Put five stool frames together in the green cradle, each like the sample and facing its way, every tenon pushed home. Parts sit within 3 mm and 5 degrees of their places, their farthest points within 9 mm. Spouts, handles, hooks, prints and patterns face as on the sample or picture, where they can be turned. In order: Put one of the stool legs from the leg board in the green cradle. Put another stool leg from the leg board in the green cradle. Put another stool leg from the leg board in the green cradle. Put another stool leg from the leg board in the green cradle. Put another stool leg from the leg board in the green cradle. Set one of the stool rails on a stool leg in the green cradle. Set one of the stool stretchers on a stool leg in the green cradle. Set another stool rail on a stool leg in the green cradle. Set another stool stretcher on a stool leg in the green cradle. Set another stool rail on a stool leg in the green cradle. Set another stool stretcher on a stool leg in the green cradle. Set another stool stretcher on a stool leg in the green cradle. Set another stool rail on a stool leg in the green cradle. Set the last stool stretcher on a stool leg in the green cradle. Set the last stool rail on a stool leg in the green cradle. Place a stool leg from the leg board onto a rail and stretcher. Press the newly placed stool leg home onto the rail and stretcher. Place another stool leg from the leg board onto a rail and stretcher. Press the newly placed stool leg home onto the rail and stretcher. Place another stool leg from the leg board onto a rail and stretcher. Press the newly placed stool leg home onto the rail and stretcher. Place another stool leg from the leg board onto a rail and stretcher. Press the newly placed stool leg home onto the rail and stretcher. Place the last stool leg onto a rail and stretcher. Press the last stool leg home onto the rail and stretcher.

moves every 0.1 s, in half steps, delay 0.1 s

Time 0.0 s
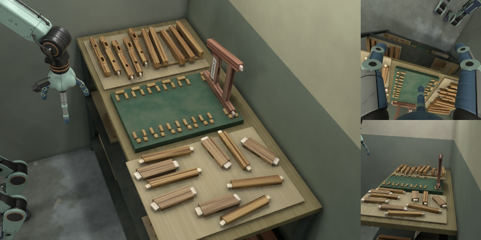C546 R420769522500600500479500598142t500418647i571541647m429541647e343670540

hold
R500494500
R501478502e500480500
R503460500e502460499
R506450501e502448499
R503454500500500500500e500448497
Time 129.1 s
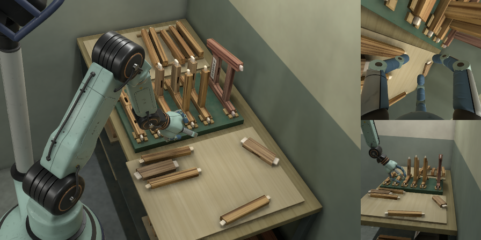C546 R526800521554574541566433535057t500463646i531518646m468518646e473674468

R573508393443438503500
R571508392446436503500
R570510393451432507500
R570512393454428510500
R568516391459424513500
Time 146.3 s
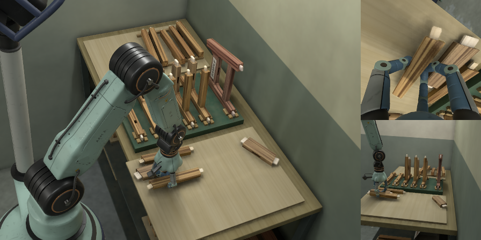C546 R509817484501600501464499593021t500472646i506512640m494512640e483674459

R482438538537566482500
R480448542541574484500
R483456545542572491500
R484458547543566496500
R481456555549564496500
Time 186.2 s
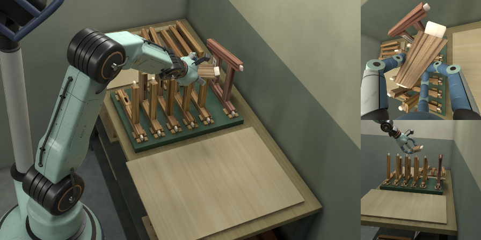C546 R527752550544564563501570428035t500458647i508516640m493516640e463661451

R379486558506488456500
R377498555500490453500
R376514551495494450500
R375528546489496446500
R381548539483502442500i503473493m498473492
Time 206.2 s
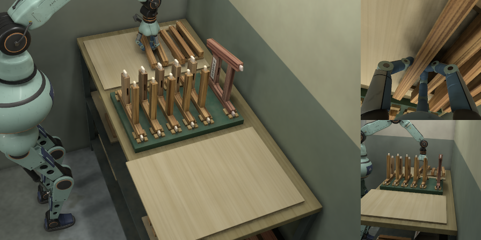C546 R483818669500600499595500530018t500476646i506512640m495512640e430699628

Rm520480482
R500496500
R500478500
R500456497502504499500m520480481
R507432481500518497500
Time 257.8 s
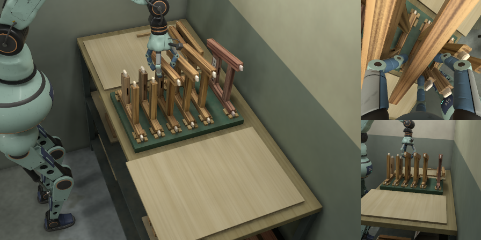C546 R500769575510597478408500460062t500461646i533519647m466520646e417668585

R498472507
hold
hold
hold
hold
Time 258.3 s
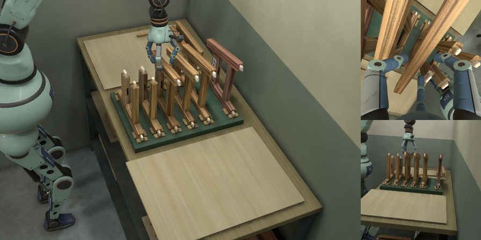C546 R500764576510597478408500461062t500461646i533519647m466520646e414666586

R505498491
R509496480
R511494475
R509496477
R506512482
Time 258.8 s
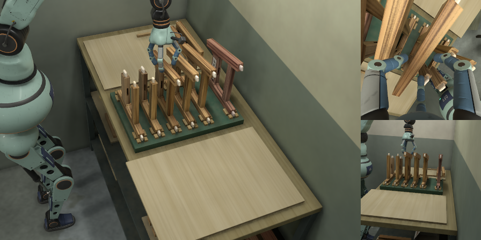C546 R502763572509597478408500461062t500461646i533519647m466520646e415667585

R504532486
R500552484
R498562481
R500568482
R507568486
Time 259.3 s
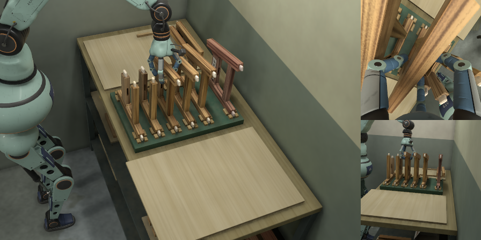C546 R502774567509597478408500461062t500461646i533519647m466520646e419670583

R511556491
R509544492
R503534497501500502500
R500526503504500502500
R497528505505500503500
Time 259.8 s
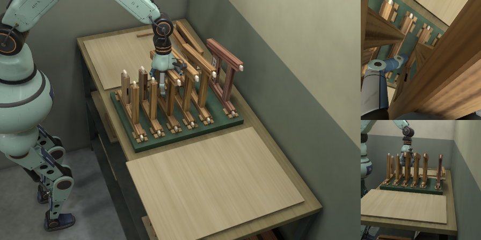C546 R504786566509597479408500460062t500461646i533519647m466520646e426675582

R497538505505500503500
R495548507505500506500
R494554505504500507500
R495556504
R496554501
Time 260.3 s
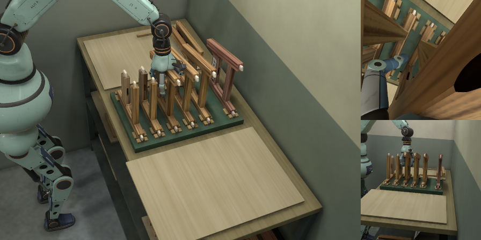C546 R504786567510598484408503460062t500461646i533519647m466520646e427675581

R496542498495500507500
R497528497492500506500
R499512496491500505500
R499492496491500502500
R493466504493500501500
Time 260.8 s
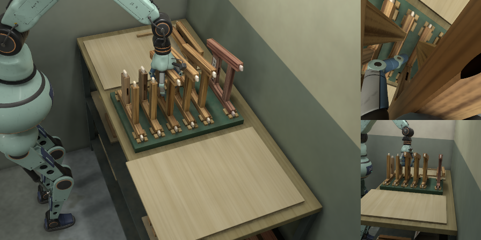C546 R504786566509598480408501460062t500461646i533519647m466520646e426675582

R486436511
R490418519
R498416523
R501430520
R500450513
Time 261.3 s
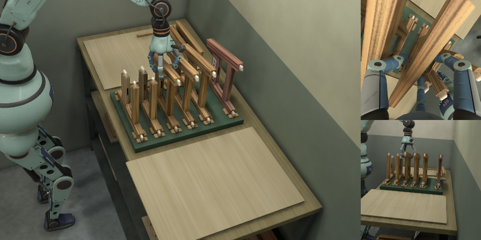C546 R502768570510597478408500460062t500461646i533519647m466520646e418669584

R498472507
hold
hold
hold
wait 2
R502500496
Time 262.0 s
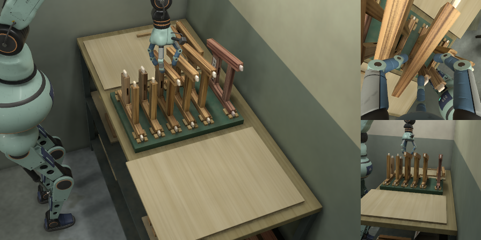C546 R502763572509597478408500460062t500461646i533519647m466520646e416667584

R502502493
R502516490
R502532490
R499550486
R498562481
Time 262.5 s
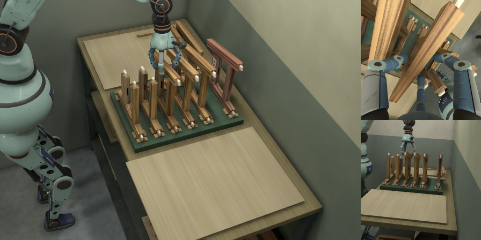C546 R502767570509597478408500460062t500461646i533519647m466520646e417668584

R500566482
R507566486
R510556490
R509544492
R504534499503500500500
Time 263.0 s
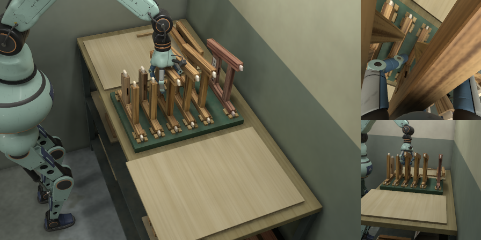C546 R503784566509597478408499460062t500461646i533519647m466520646e424674582

R500528503504500502500
R495528504505500503500
R497538505505500503500
R497548505505500506500
R494556505504500507500
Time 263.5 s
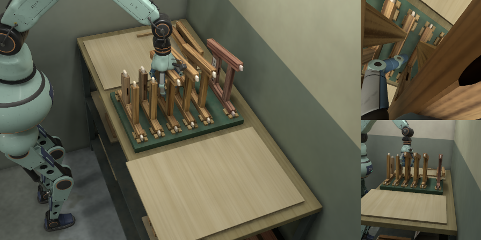C546 R504786567510598483408502460062t500461646i533519647m466520646e427675581

hold
hold
R497542500495500507500
R497528497492500506500
R499512496491500505500
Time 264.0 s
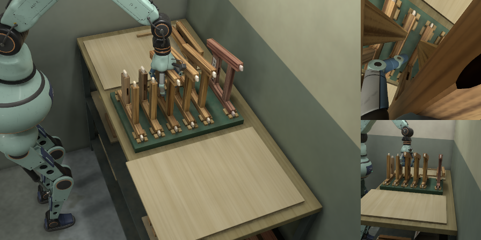C546 R504786567510598483408502460062t500461646i533519647m466520646e426675581

R499492496491500502500
R491466502493500501500
R486436511
R490418519
R498416523
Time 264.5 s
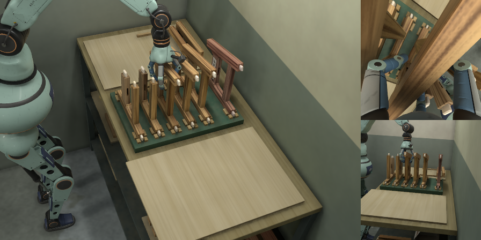C546 R502776568510597478408500460062t500461646i533519647m466520646e422672583

R501432520
R500450513
R499472506
hold
hold
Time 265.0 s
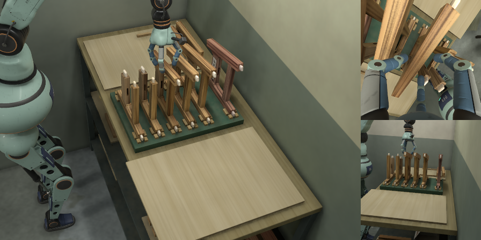C546 R502762571509597478408500460062t500461646i533519647m466520646e416667584

R500502500
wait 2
R500500497
R501502494
R502516493
R502534490
R499552486
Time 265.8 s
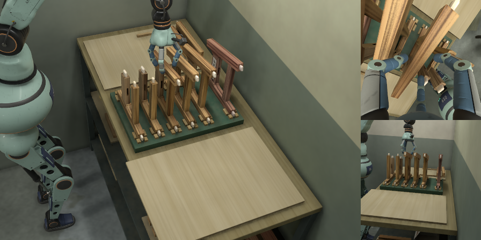C546 R502764571509597478408500460062t500461646i533519647m466520646e416667584

R498562481
R500566482
R507566486
R510556490
R509546492
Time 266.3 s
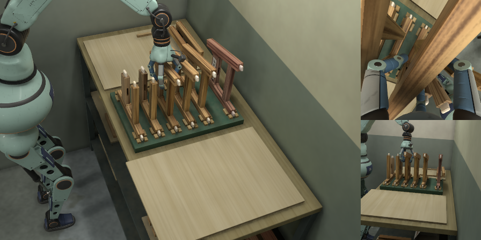C546 R503780566509597478408499460062t500461646i533519647m466520646e423672583

R504534499503500500500
R500526503504500502500
R495530504505500503500
R497538505505500503500
R497548505505500506500
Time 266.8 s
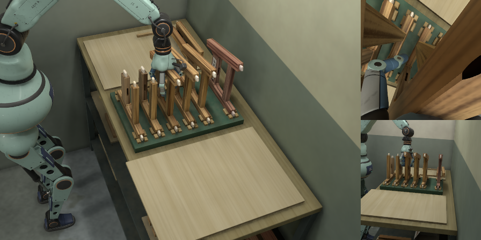C546 R504786566509598481408501460062t500461646i533519647m466520646e427675582

R494556505504500507500
hold
hold
R496542498495500507500
R497528497492500506500
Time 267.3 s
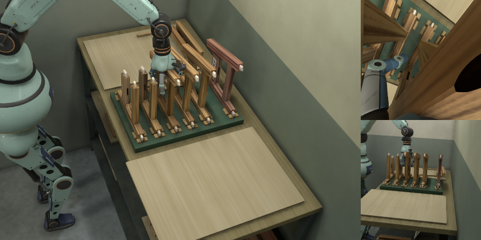C546 R504786567510598484408503460062t500461646i533519647m466520646e427675581

R499512496491500505500
R499494496491500502500
R491466502493500501500
R488436510
R491418520
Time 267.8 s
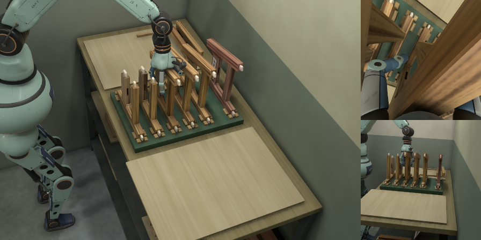C546 R503783567509597478408500460062t500461646i533519647m466520646e424674582

R498416523
R501430520
R500448513
R498474507
R498492501
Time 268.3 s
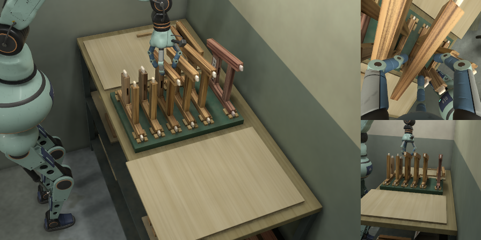C546 R502764571509597478408500460062t500461646i533519647m466520646e416667584

hold
hold
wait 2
R500500497
R501502494
R502516493
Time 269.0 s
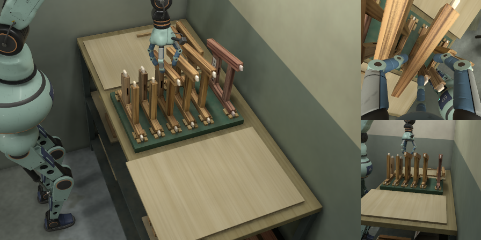C546 R502762571509597478408500460062t500461646i533519647m466520646e416667584

R502534490
R499552486
R498560481
R500566482
R509566485
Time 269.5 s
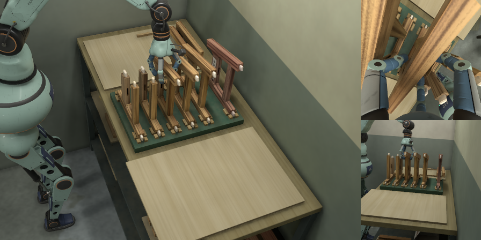C546 R502774568509597478408499460062t500461646i533519647m466520646e419670583

R510558490
R509544492
R504532499503500500500
R500526503504500502500
R497530505505500503500
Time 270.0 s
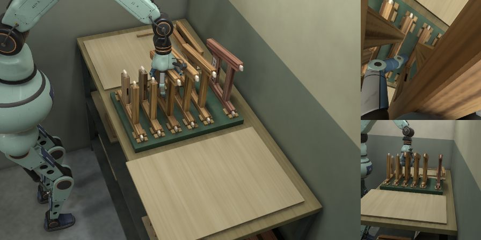C546 R504786566509597479408500460062t500461646i533519647m466520646e426675582

R497538505505500503500
R495548507505500506500
R494556505504500507500
R495558504
R496554501
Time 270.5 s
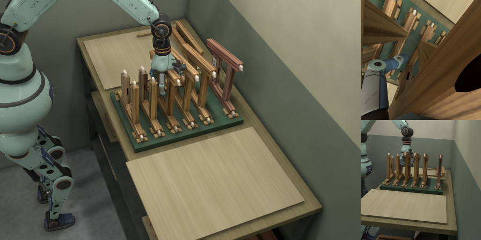C546 R504786567510598484408503460062t500461646i533519647m466520646e427675581

R496542498495500507500
R497528497492500506500
R499512496491500505500
R499494496491500502500
R491466502493500501500
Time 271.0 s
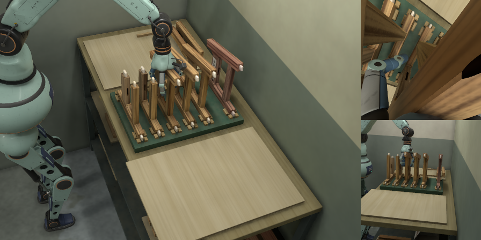C546 R504786567509598480408501460062t500461646i533519647m466520646e426675582

R486436511
R491418520
R498416523
R501430520
R500448513
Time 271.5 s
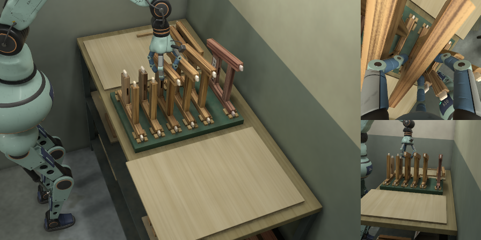C546 R502768570510597478408500460062t500461646i533519647m466520646e418669584

R498472507
hold
hold
hold
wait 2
R501482507500498500500
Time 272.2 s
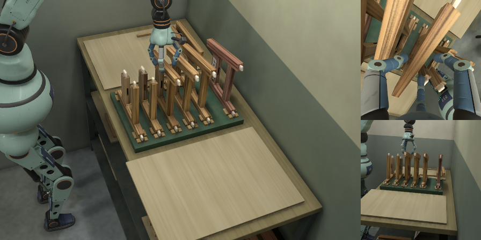C546 R502763572509597478408500460062t500461646i533519647m466520646e416667584

R501466520499492498500
R508466550500470500500
R519476580500446503500t500505500i496497500m504498500
R528492599498428507500
R528508606495416509500m504498500
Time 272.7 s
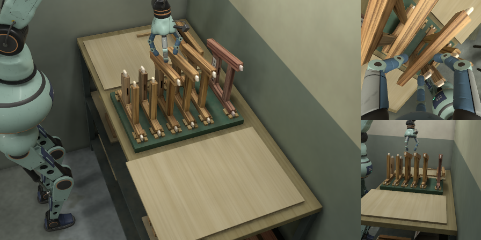C546 R504756582514597480419499441060t500462646i533519647m467519646e413666587

R528520606495412512500t500503499i495497498m505497499
R527526605495412512500t500510497i487493495m512493496
R524532605493412511500t500500501i500501500m501500500
R524536605493412511500t500497501
R523542606493412511500m494503502
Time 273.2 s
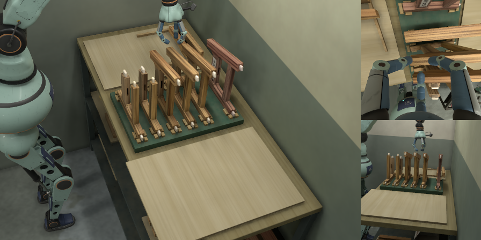C546 R511761611517598486487489402038t500472645i522513644m477514644e421672597

R521546604495412509500t500498500i503501501
R520548603494412508500
R519550604494410505500
R519554604494412505500
R519556604494410502500
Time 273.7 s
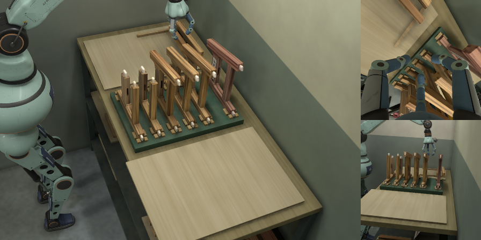C546 R516773640516598493564484425051t500466646i529516646m471517646e430686610

R517562602493410501500
R515562599494412499500
R515566599493412498500
R513568598493414495500
R510568585498428494500
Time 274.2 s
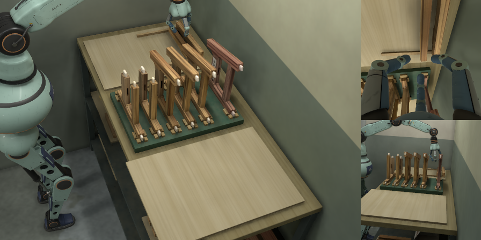C546 R520790668517598500598483499051t500466646i529516647m471517646e437707624

R509564568499446493500
R507550543499468496500
R504538520500486497500
R501520507
hold
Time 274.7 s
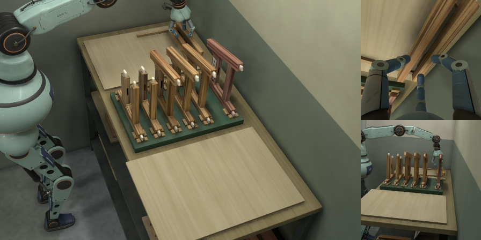C546 R522805683520598506589479540051t500466646i529516647m471517646e439726631

R500500500
hold
hold
hold
R501522502
R501542502500502500500
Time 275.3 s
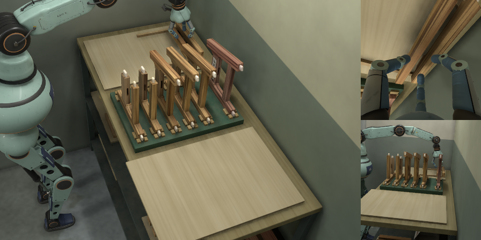C546 R522806684520598506589479540051t500466646i529516647m471517646e439726631

R501550502
R500542500
R489524496500502503500
R480508491498502507500
R473496489495500509500
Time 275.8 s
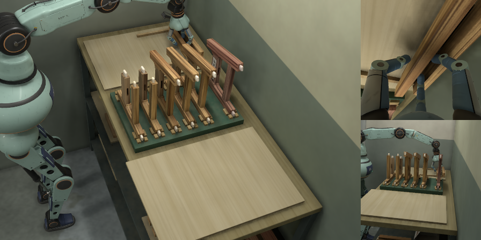C546 R521816683519598506590480539051t500466646i529517647m471517646e440732632

R470498486493500514500
R463498484493500519500
R459502482491500520500
R466500487493500516500
R478500492496500511500
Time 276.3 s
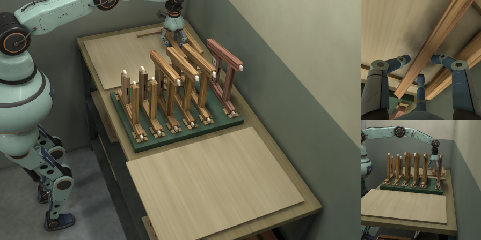C546 R511816679505600499592496539051t500466646i529517647m471517646e439729632

R492504496
R502510499
R504514502
R501514502
hold
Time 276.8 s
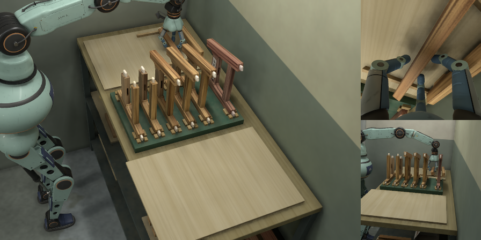C546 R510818678501600498592500539051t500466646i529517647m471517646e440731632

R500502500
hold
Rt500511500i490494500m510494500
hold
Rt500512500i489494500m510494500
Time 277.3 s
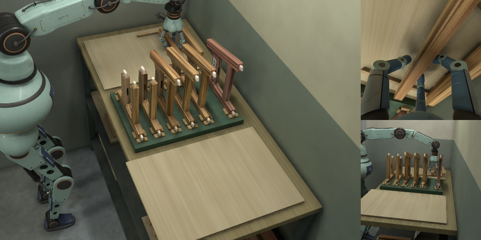C546 R510818679501600498592500539042t500472647i525514647m475515647e440732632

Rt500504498i494496497m506497497
Rt500516492i482488489m518488489
Rt500527484i471480477m529480478
Rt500531482i472479477m528480478
Rt500532482i476480480m523481481
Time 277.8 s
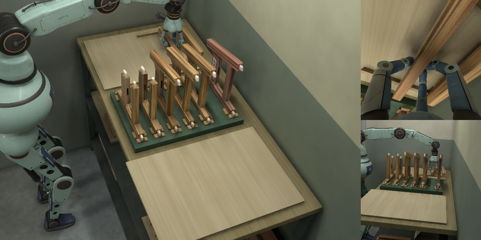C546 R510818679501600498592500539018t500475646i506511640m493511640e440732632

Ri480481482m519481483
hold
hold
R500476500
R499450496498504501500
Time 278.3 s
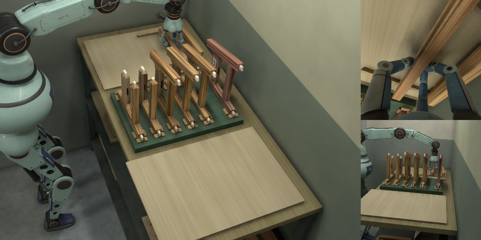C546 R510818678501600498592500539017t500475646i505511640m494511640e440732632

R494424477498518501500
R485406453497536500500
R477402428496560498500
R472410409493580498500
R469416396495590497500
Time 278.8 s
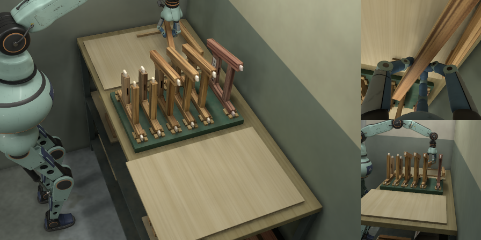C546 R507796667501600495600499506017t500475646i505511640m494511640e437710627

R469422393496592493500
R466428390498592491500
R467432387498592491500
R468436386498592488500
R468440386500592487500
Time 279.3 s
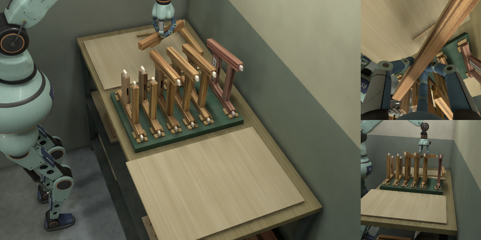C546 R498776637504600492570492429017t500475646i505511640m495511640e425681610

R467444385501592486500
R468448383501590486500
R468452383503590485500
R470456382503590482500
R469462381503590482500
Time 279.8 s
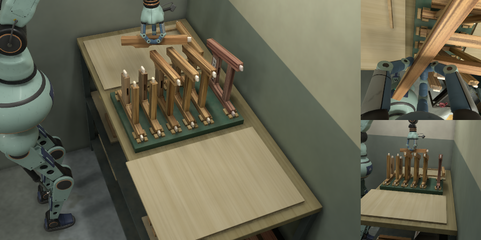C546 R490762606510599489491490401017t500475646i505511640m494511640e409664594

R470466382505590481500
R470472382505590481500
R471478381505588481500
R476488390503576485500
R481498404501558492500
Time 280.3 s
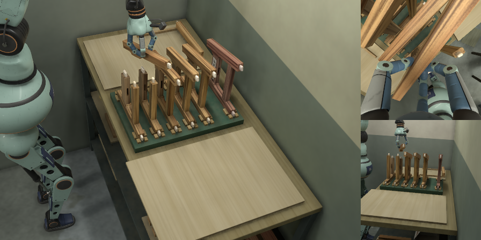C546 R482755574517597484421504439017t500475646i505511640m494511640e394656585

R490512435500536497500
R498520463500518500500
R501514486
hold
hold
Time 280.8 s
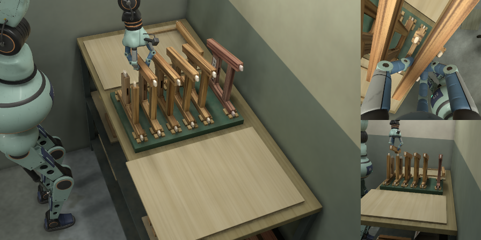C546 R480757561515597481409506459017t500475646i505511640m494511640e394656582

hold
R500500500
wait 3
R508506519
R516512538500500503500
R520520543
